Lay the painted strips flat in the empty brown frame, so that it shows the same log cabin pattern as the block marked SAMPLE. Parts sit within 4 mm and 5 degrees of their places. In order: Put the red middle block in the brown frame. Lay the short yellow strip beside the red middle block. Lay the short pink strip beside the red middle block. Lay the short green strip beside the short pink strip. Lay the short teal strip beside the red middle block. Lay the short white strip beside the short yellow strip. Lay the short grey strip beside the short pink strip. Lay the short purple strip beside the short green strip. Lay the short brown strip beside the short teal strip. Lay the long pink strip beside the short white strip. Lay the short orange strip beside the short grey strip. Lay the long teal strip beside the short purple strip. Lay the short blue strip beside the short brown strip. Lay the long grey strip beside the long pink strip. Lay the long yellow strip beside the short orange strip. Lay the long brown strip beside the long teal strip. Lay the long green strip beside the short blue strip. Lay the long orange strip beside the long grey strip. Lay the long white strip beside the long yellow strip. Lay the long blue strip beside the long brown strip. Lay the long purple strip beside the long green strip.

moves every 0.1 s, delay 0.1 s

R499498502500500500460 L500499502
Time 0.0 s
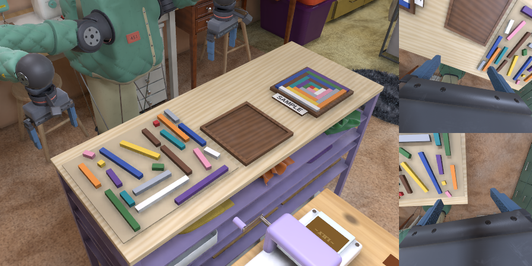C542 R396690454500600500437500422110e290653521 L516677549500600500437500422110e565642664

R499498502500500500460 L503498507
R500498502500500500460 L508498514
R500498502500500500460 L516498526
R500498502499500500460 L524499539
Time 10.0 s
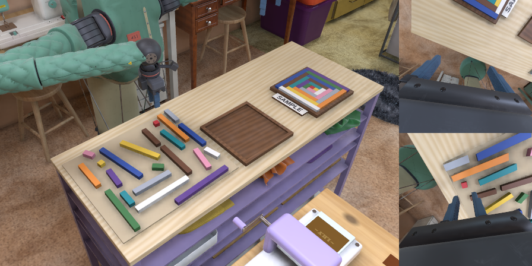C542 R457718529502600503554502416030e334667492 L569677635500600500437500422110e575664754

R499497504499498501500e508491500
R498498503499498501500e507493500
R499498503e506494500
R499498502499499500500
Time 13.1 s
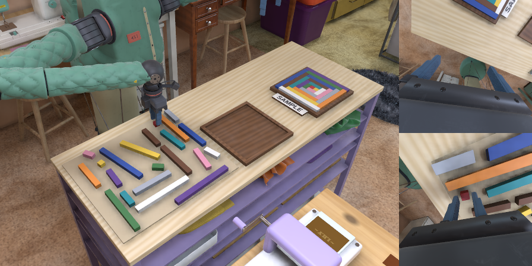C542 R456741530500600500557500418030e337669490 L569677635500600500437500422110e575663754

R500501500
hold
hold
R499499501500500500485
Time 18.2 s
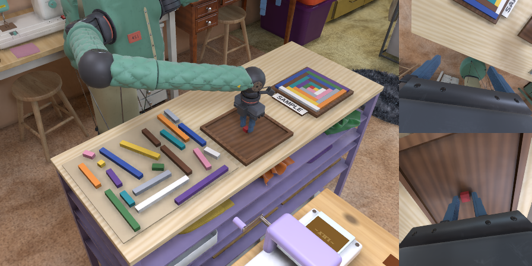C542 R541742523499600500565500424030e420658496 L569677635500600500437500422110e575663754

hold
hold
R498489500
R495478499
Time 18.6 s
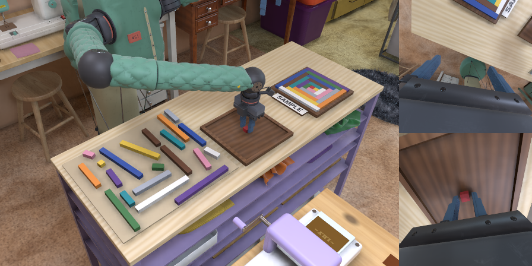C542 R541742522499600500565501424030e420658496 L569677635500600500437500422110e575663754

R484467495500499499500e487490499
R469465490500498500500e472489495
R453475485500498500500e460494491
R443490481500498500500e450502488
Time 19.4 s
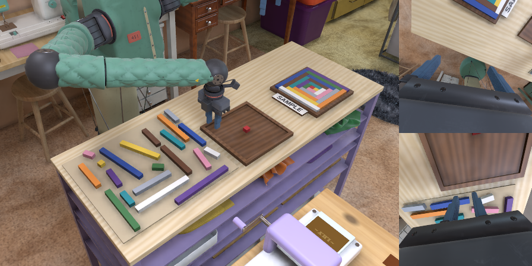C542 R506728510501600500569499428030e385655489 L569677635500600500437500422110e575663754

R439499480501497501500e443515498
R438499479500497501500e442519500
R438499479500497500500e442521503
R438499480500497500500e443520507
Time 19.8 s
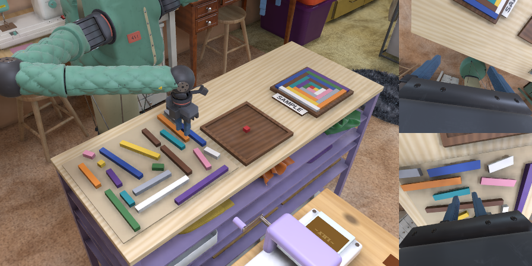C542 R480728500501600500572500431030e357661488 L569677635500600500437500422110e575663754

R438499480500497501500
R438499480500497501500
R440498480500497501500
R440498481500497501500
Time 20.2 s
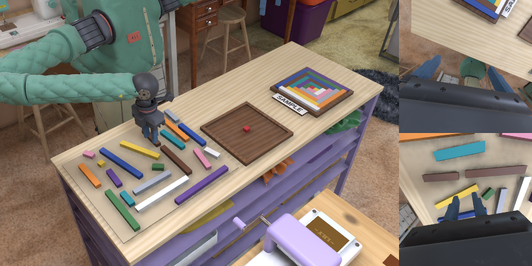C542 R453728491501600500575500434030e329673492 L569677635500600500437500422110e575664754

R439499481500497501500
R438499480499497500500
R444499482
R450501484500499501500
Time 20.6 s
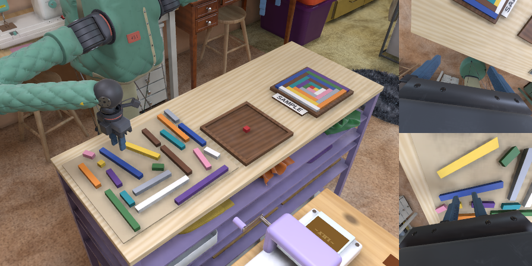C542 R427728482501600500578499438030e306688501 L569677635500600500437500422110e575664754

R465504489
R480505494
R491503498
hold
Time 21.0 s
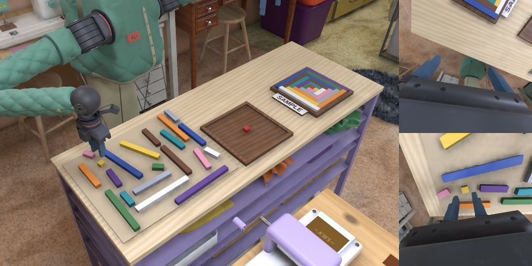C542 R414731477500600500579500438030e294698509 L569677635500600500437500422110e575664754

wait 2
R500498501
hold
R502498502
hold
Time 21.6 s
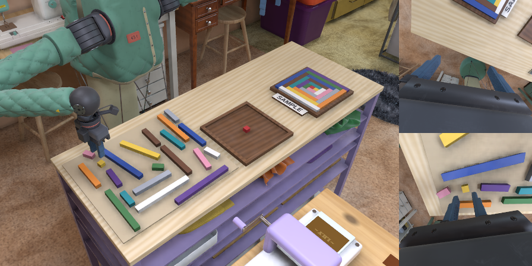C542 R414731477500600500579500438030e294698509 L569677635500600500437500422110e575664754

hold
hold
R499509501
R500519501
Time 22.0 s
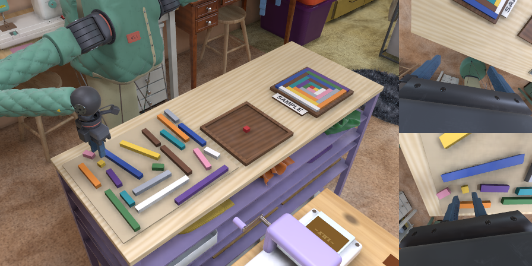C542 R414731477500600500579500438030e294698509 L569677635500600500437500422110e575664754

R500521501
R500517502
R499513502
R500508501
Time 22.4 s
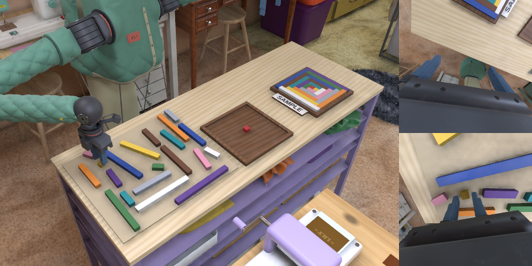C542 R414740477500600500579500438030e293699509 L569677635500600500437500422110e575664754

R500504501
R500501502
hold
R500499501
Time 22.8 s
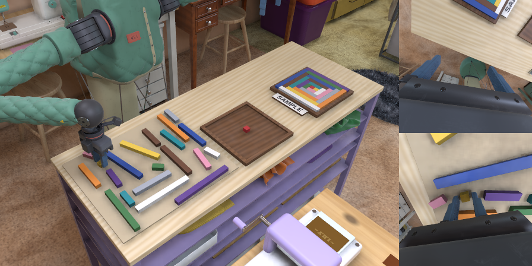C542 R414743477500600500579500438030e293700510 L569677635500600500437500422110e575664754

R500499501500500500485
hold
hold
hold
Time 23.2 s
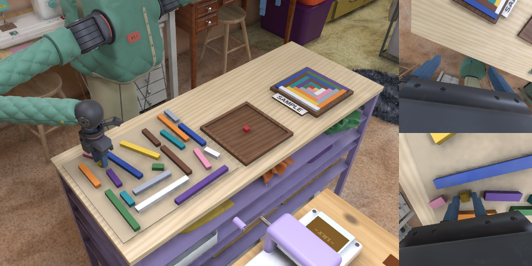C542 R414743477500600500579500438020e293700510 L569677635500600500437500422110e575664754

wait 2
R499496501
R499489501
R500481501
R500478501
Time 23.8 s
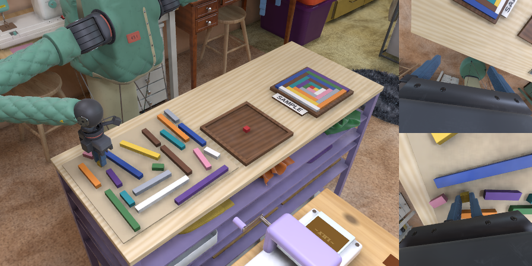C542 R414741477500600500579500438019e293700510 L569677635500600500437500422110e575664754

R500479501
R500486502
hold
R500498501
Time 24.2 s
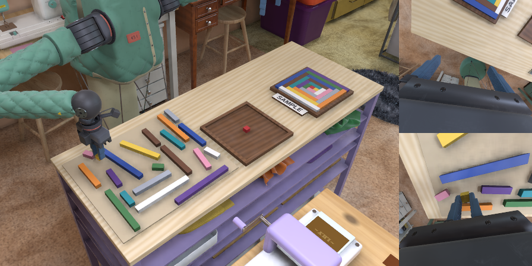C542 R414734477500600500579500438019e293698509 L569677635500600500437500422110e575664754

hold
R501498501
R509496504
R519493507
R534490512499501500500
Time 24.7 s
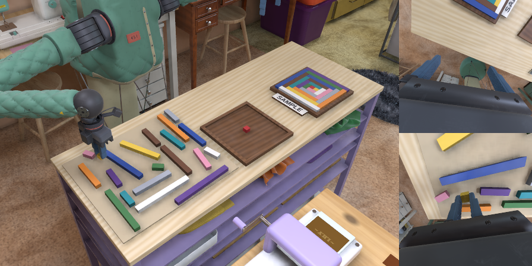C542 R417733478500600500579500438019e295698508 L569677635500600500437500422110e575664754

R547489516500502500500
R556490519500502500500
R559493520500503499500e555469473
R559496521500503499500e557468476
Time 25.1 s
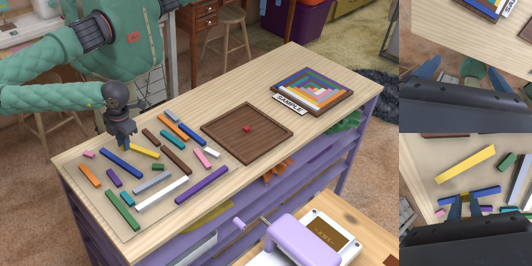C542 R438730485499600500577500436019e310688499 L569677635500600500437500422110e575664754

R559497521500503499500
R560497521500504499500
R561498520500504500500
R560498520500504500500e567477486
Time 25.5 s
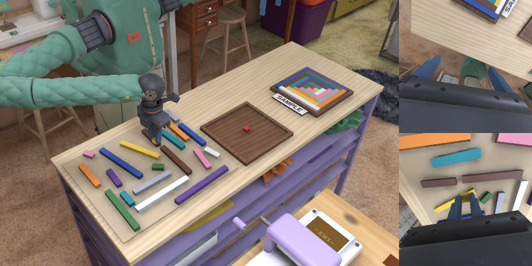C542 R463729494500600500573500432019e334676490 L569677635500600500437500422110e575664754

R561498521500504499500e568478490
R560498521499503499500e567482493
R560498521499503499500e568486496
R560497520500503499500e567489499
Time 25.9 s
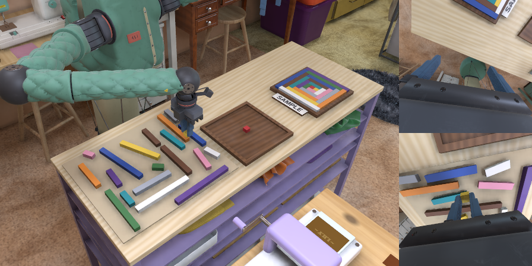C542 R490729503499600500570500428019e361667486 L569677635500600500437500422110e575663754

R560498519500503499500e568492502
R559499519500503499500e567493505
R554499518500503499500e562495508
R548498516e556498509
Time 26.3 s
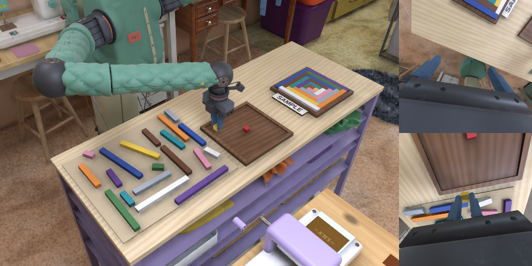C542 R516729512500600500566501425019e389661488 L569677635500600500437500422110e575663754

R540499513500501499500e548501509
R532503511
R524509508
R515515505
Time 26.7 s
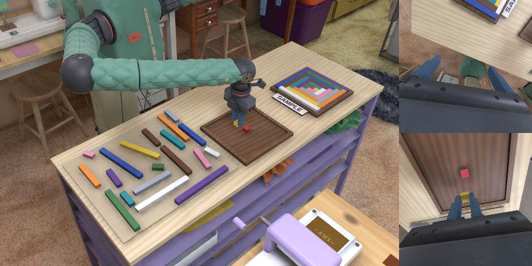C542 R532730517500600500565500424019e408660492 L569677635500600500437500422110e575664754

R508518502
R504517502
R502513502e513506502
R501507502e511504502
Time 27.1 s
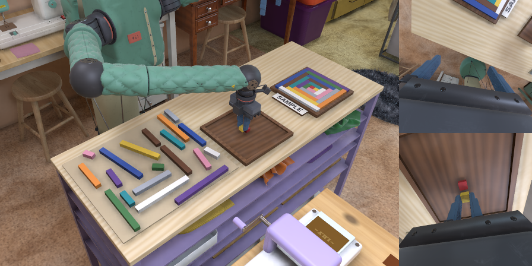C542 R537738519500600501565500424019e414664492 L569677635500600500437500422110e575663754

R500503502
R499502501
R499501500500500500511
hold
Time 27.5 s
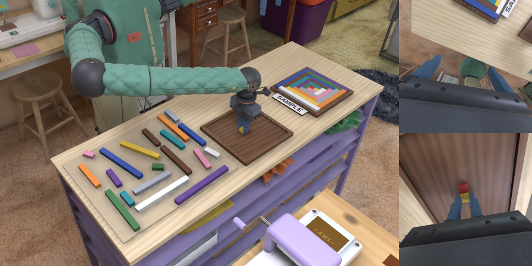C542 R538740519500600500565500424019e415664492 L569677635500600500437500422110e575663754

hold
hold
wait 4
R497499499
hold
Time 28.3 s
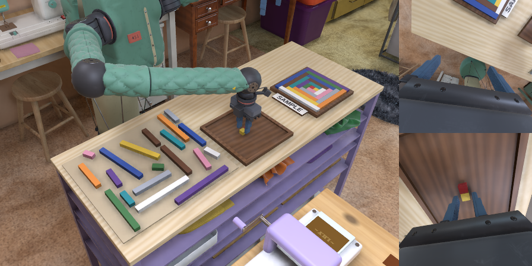C542 R538741519500600500565500424030e415664492 L569677635500600500437500422110e575663754

hold
hold
R498489500
R493478499500501500500
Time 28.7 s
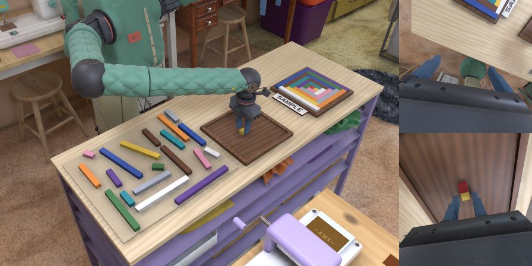C542 R537741519500600500565500424030e415664492 L569677635500600500437500422110e575663754

R479469496500504500500
R462469492500508500500e468489495
R447479488500511500500e455492493
R438491487500513500500e447500491
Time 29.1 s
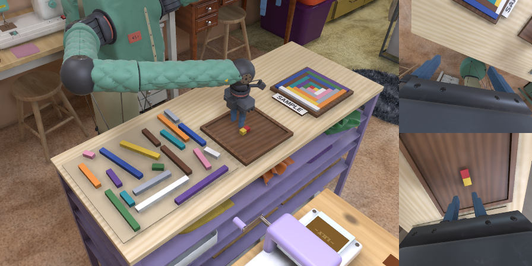C542 R529730517500600500560500420030e405660491 L569677635500600500437500422110e575663754

R435498486500515500500e441507491
R436500486500516501500e443509494
R434500486500517501500e441510497
R435499487501517501500e440512500
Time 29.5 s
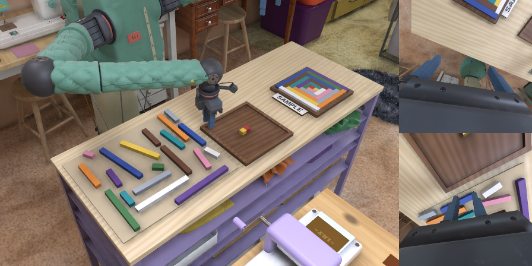C542 R506728512501600500545499410030e378661487 L569677635500600500437500422110e575663754

R434498487501518500500e438515503
R434499487500518500500e438518506
R436499487500518501500e441521508
R435500486500519501500e441523512
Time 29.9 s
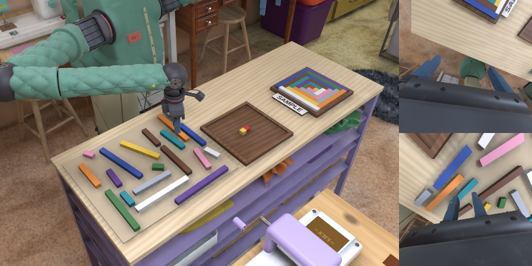C542 R474728505501600500516500401030e348667488 L569677635500600500437500422110e575664754

R435499486500518501500
R435498487500517501500
R435499487500517501500
R436499487500516501500
